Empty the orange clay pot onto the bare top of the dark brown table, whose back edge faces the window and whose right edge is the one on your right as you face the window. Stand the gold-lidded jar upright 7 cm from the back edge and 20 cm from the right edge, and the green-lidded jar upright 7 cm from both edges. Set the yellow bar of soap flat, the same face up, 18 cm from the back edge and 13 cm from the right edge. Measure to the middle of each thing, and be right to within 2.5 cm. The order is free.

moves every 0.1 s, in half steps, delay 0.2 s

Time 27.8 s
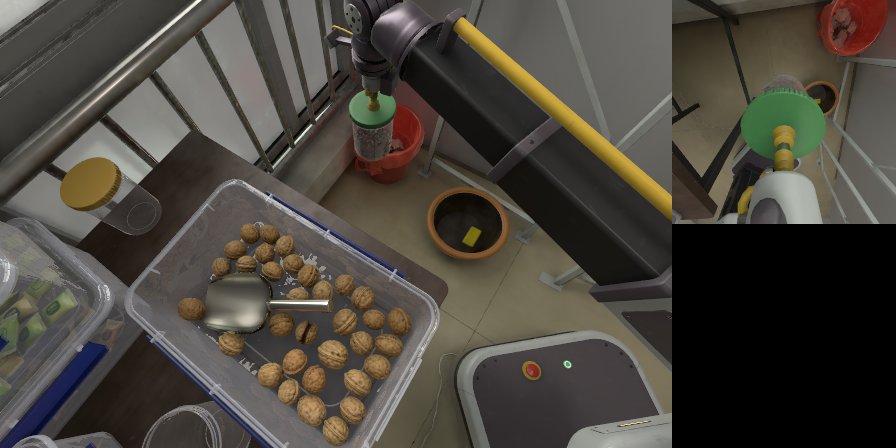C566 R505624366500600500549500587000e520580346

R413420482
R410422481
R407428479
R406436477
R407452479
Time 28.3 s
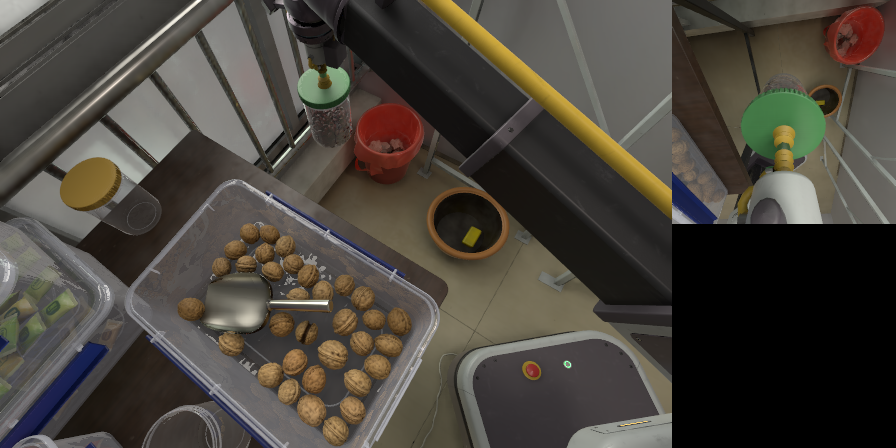C566 R483604361500600500549500587000e500562343

R409464480
R411478479
R410488477
R403496474
R391498473
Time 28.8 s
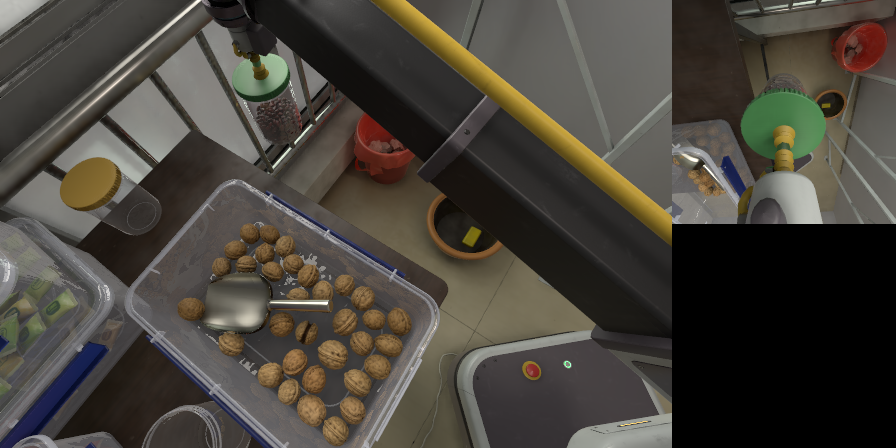C566 R460593355500600500549500587000e478551339

R386498471
R385498469
R390502471
R398508474
R416520479
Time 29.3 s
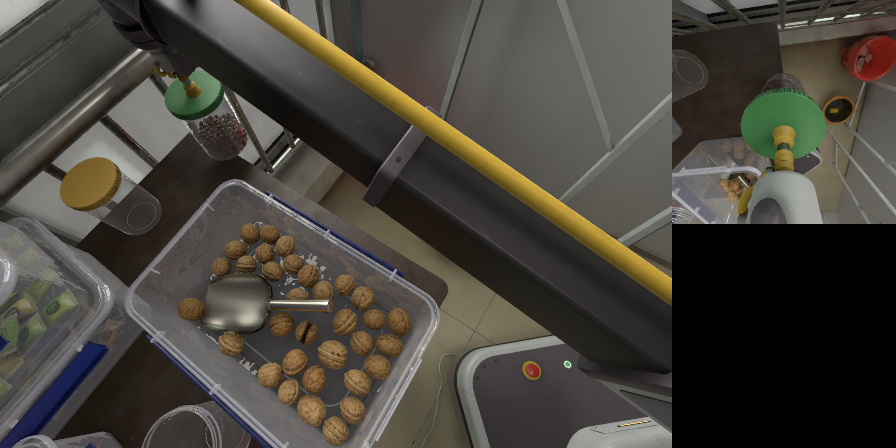C566 R433592348501600500549500587000e453551334

R438530484
R465536490
R487534495
R500528500
R501520502
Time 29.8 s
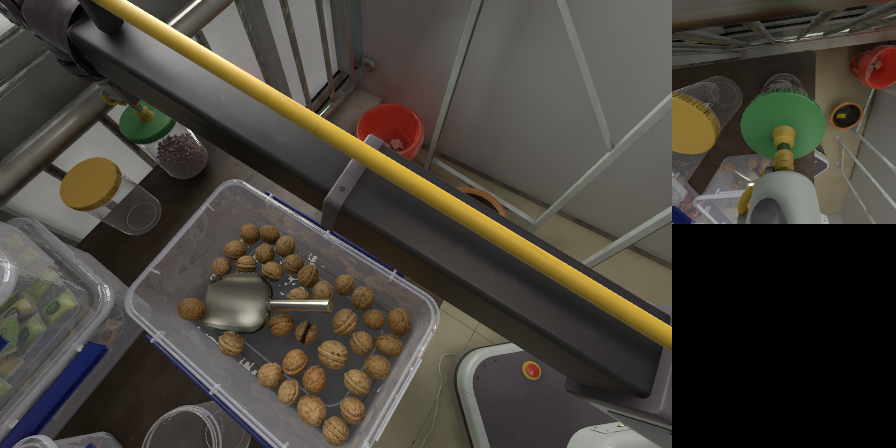C566 R414598343500600500549500587000e435556330

R500510500
hold
hold
R500500500500500500530
R500496500
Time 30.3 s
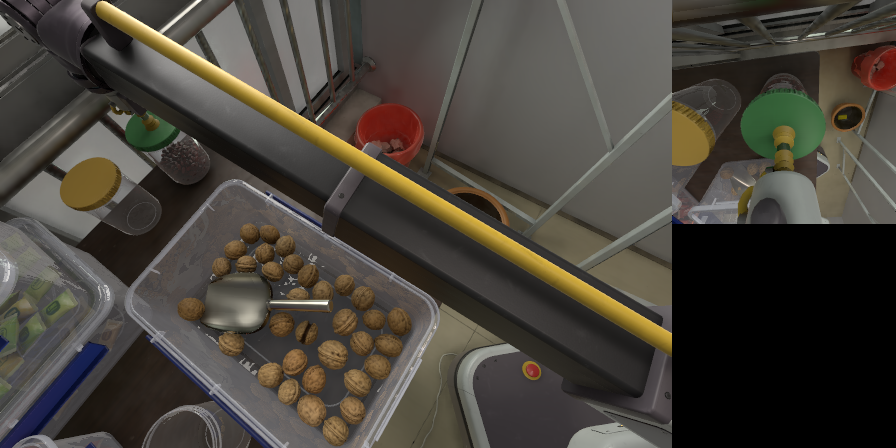C566 R414602343500600500549500587000e435559330

R500494500
hold
hold
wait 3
R501482502
R505464502
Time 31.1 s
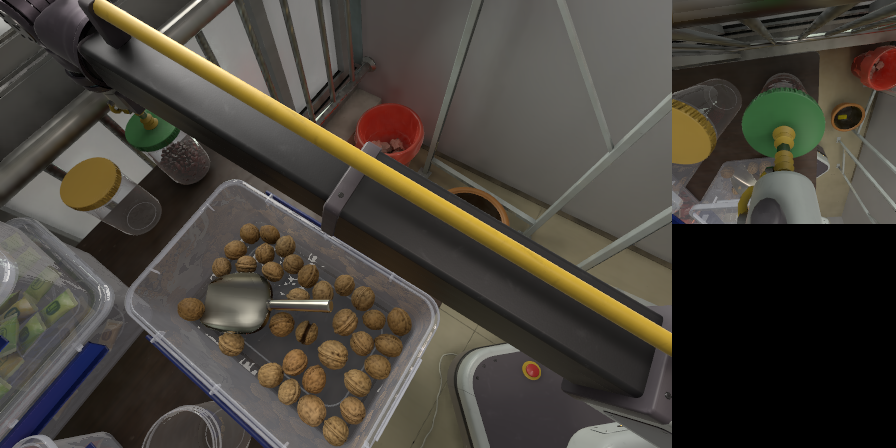C566 R414601343500600500549500587040e435558330

R522452505
R542456510
R569464517
R590476523
R605488527
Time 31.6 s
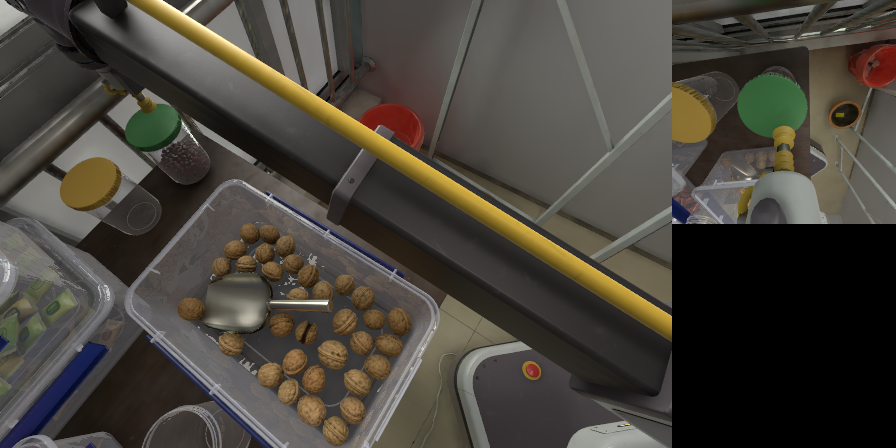C566 R420592344500600500549500587040e439551331

R612494528
R612498528
R609502527
R602510526
R593516521
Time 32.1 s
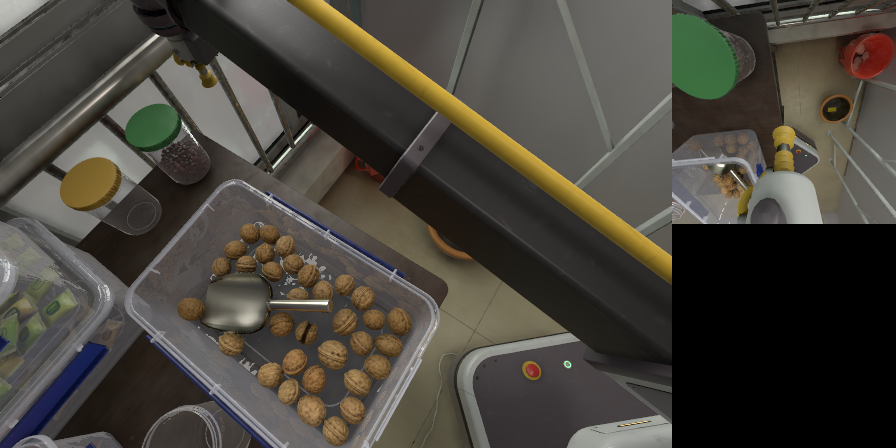C566 R446590351500600500549500587040e463549336

R591524520
R590532519
R591544516
R590552514500502500500
R588560511500508500500
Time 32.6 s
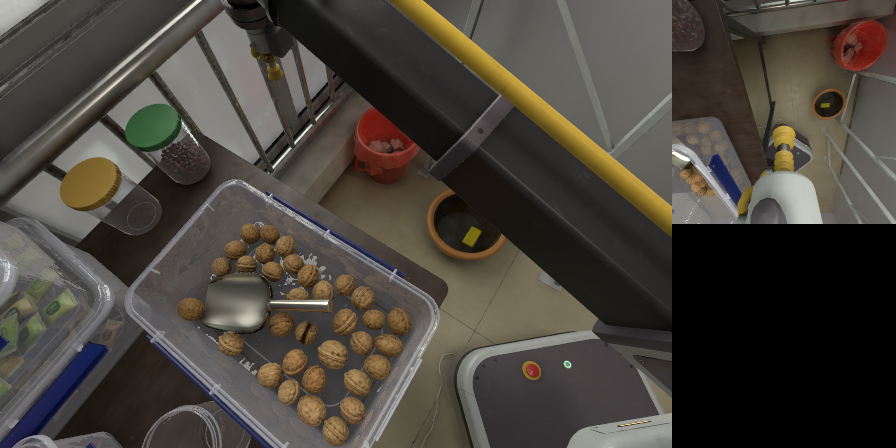C566 R470596357500600500549500587040e486553340

R588570511500514500500
R585580508500518500500
R582584507500520500500
R579588504500522500500
R577590505499524498500
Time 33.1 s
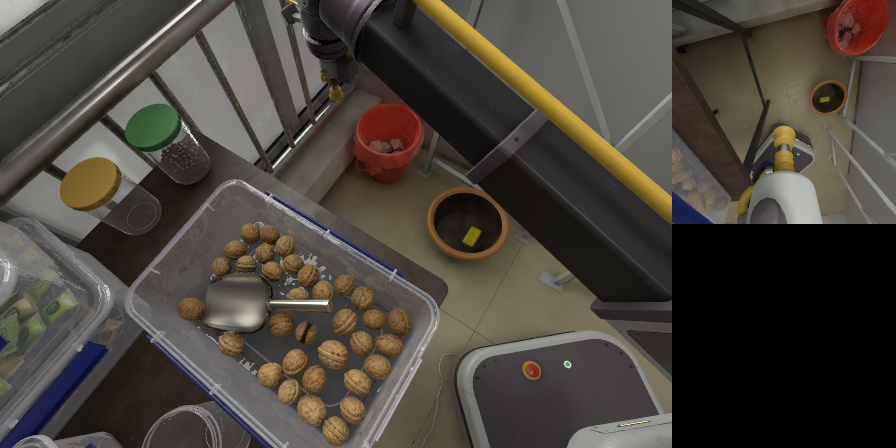C566 R492613360499600500557500582040e507568342

R573592502501524497500
R572592503502526499500
R573594502500528500500
R574592504500528500500
R573592502500530500500
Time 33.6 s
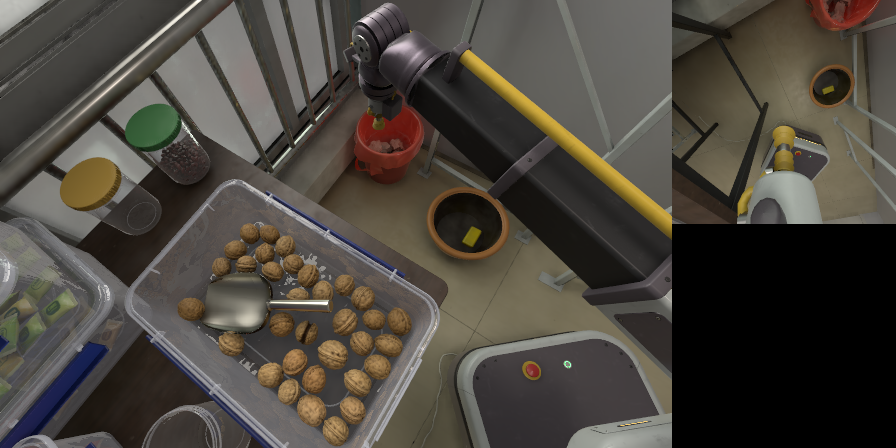C566 R511637361500600500573500568040e524589341

R573592502500530500500
R573592502500532500500
R574592504500532500500
R574594504500532500500
R574594504500532500500
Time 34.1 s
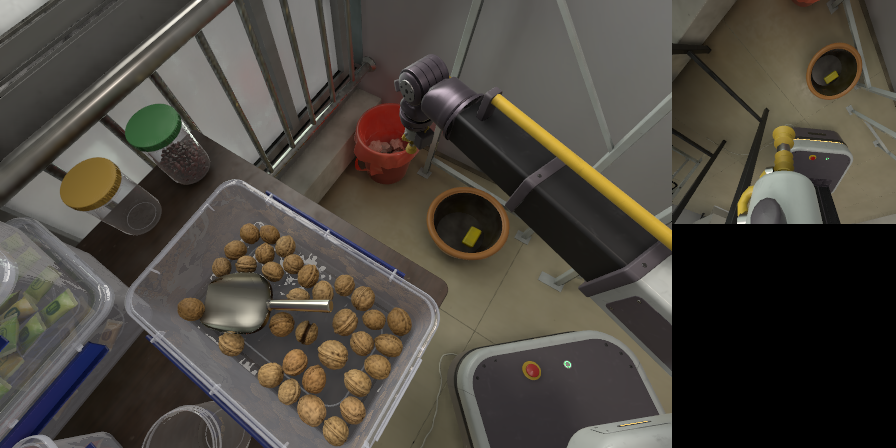C566 R530660362500600500589500546040e541609341

R573592502502532499500
R573592502502532499500
R573592502500532500500
R574592504500532500500
R573592502500532500500
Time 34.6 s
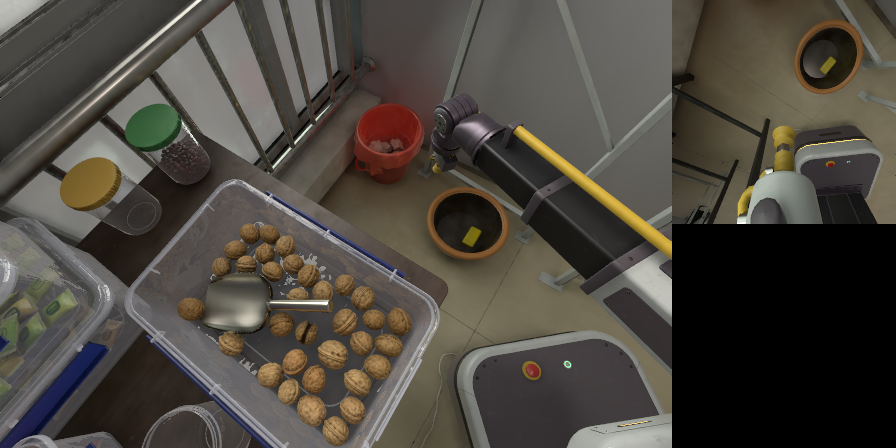C566 R548684362500600500598500520040e558630340

R573592502500530500500
R573594502500530500500
R574594504499528498500
R572592505499526498500
R572592503500526500500
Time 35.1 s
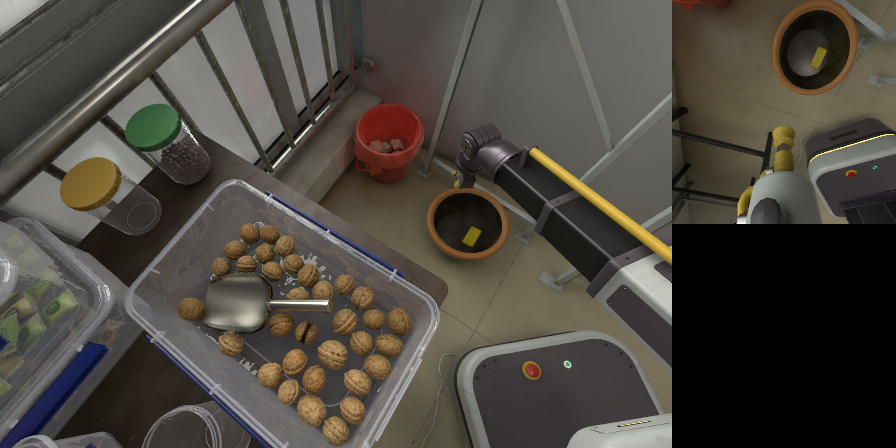C566 R567708363499600500600501492040e574650341

R573592502500524500500
R573594502500524500500
R572594503500520500500
R567596503502518499500
R565600503501516497500
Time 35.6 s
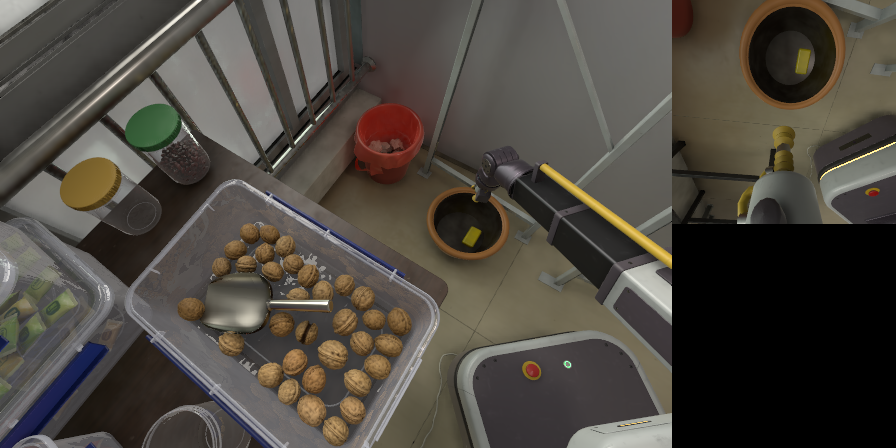C566 R585731364499600500596500471040e590671342

R561602503499512498500
R552604503500506500500
R542602501
R530600499
R522590499
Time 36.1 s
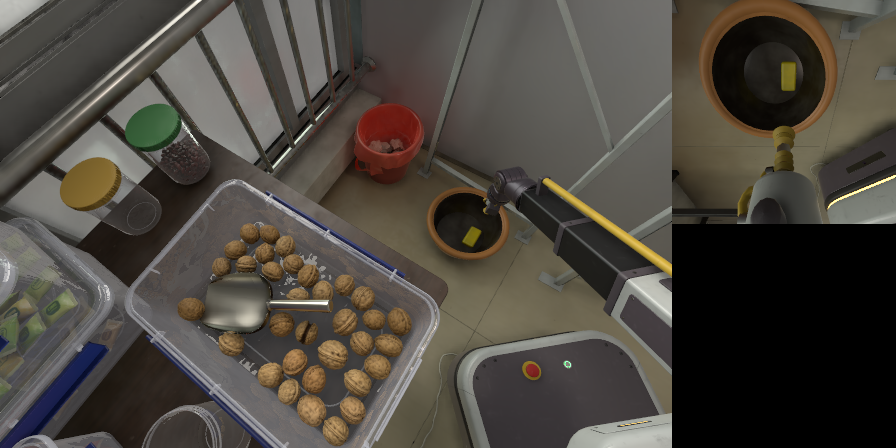C566 R600757365500600500592500462040e603693344

R511574500
R503556501
R500532500
hold
hold
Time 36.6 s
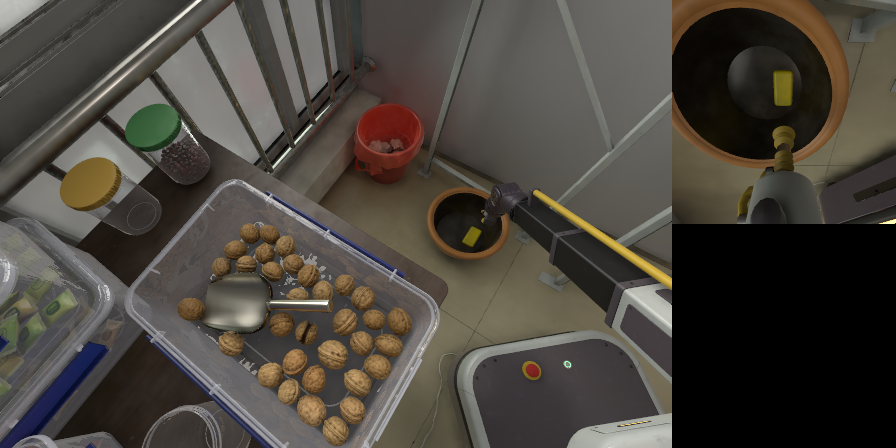C566 R604776365500600500592500462040e607712345

hold
R500502500e498502501
R500514500e500514500
R500530500e500530500
R500546500e499546503
R500558500e499558503
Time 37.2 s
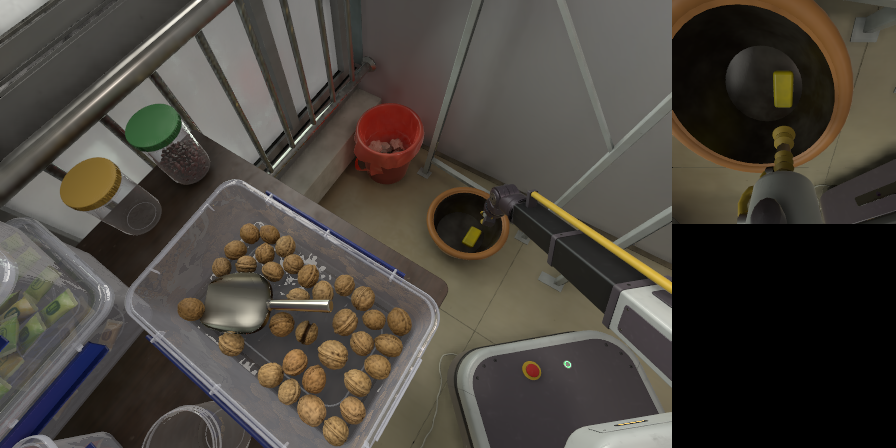C566 R604778365500600500592500462040e607714345

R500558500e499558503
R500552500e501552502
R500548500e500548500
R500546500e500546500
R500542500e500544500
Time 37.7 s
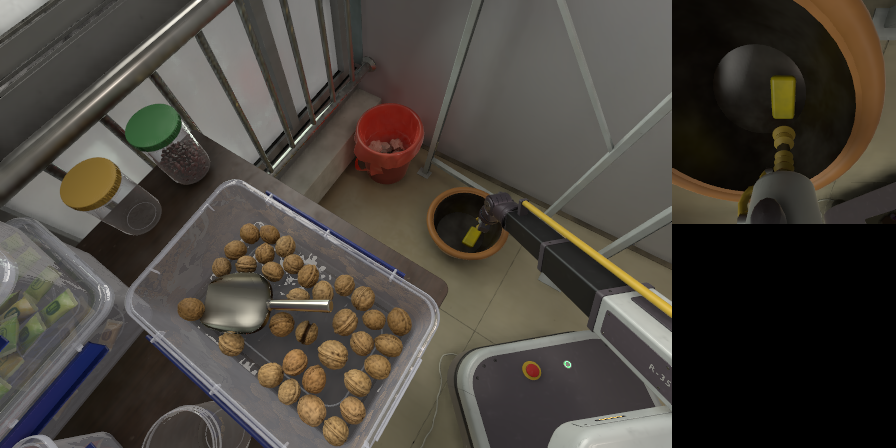C566 R604792365500600500592500462040e607727345

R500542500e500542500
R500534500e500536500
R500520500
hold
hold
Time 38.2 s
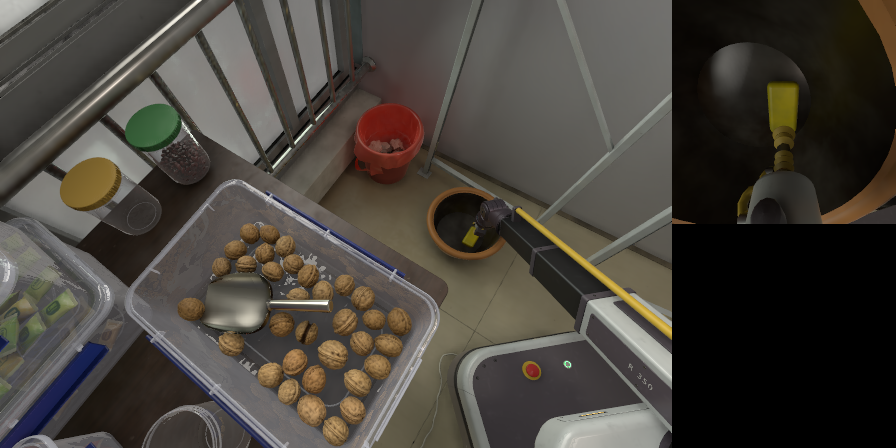C566 R604802365500600500592500462040e607738345

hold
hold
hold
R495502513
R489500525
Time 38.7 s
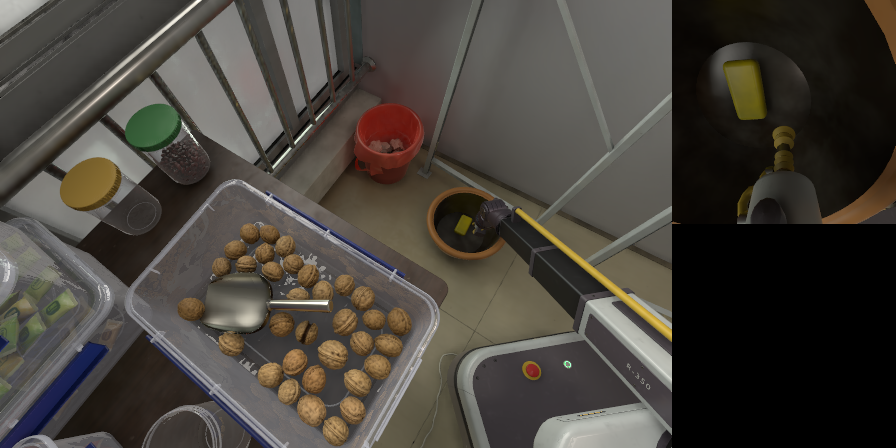C566 R604802365500600500592500462040e607739345

R487500530
R490500526
R494500516
R497500508
hold
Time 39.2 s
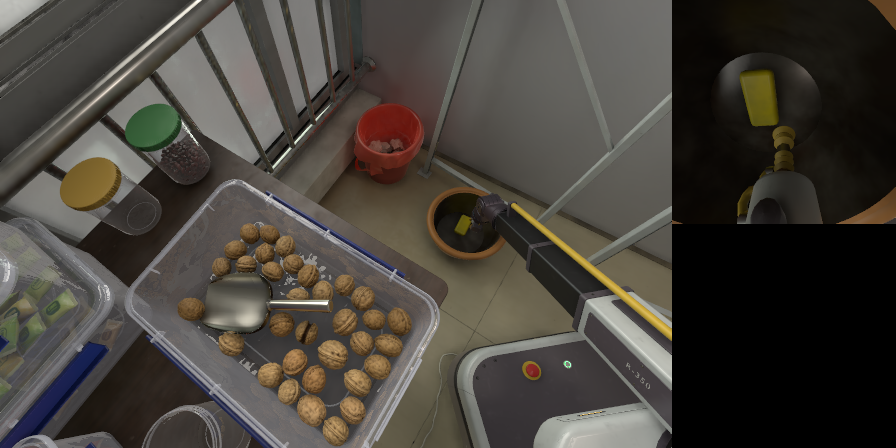C566 R602802371500600500592500462040e605739350

hold
hold
R491510515500500500460
R485520531
R481534540
R483544536
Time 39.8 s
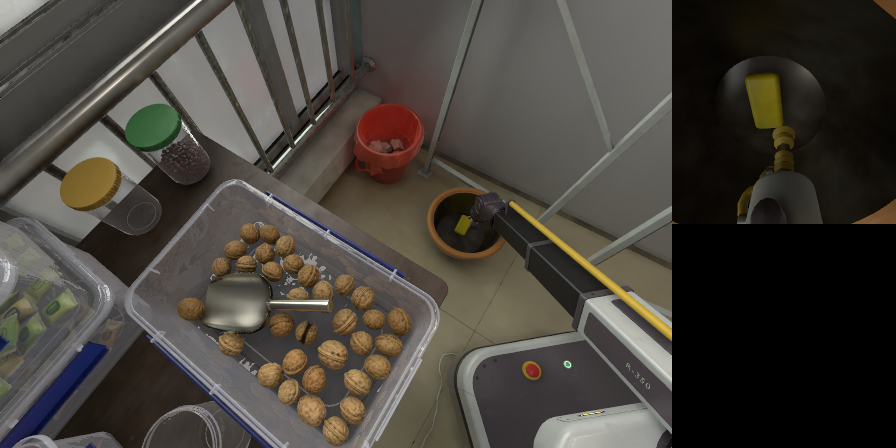C566 R601803372500600500592500462040e604740352

R488546523
R496538511
R501528502
R500520500
hold
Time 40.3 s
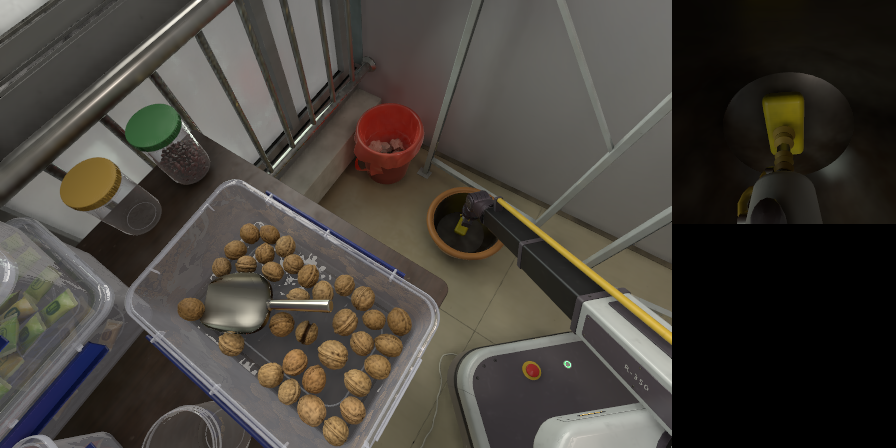C566 R598813379500600500592500462000e601749359

R499508498
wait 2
R499504498
R499496498
R499482498e500480500
R500464500e500464500
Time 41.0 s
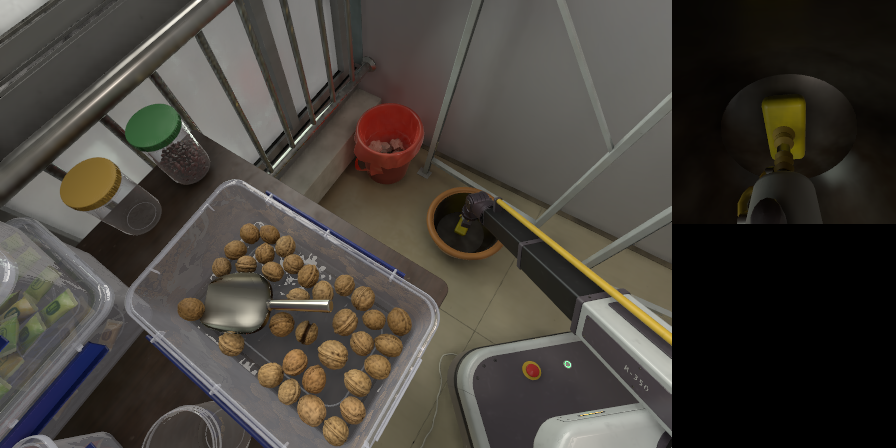C566 R598814379500600500592500462000e601751359

R500450500e502452499
R502444499e500444500
R500446500e503446501
R500448500e503448501
R500454500e500454500
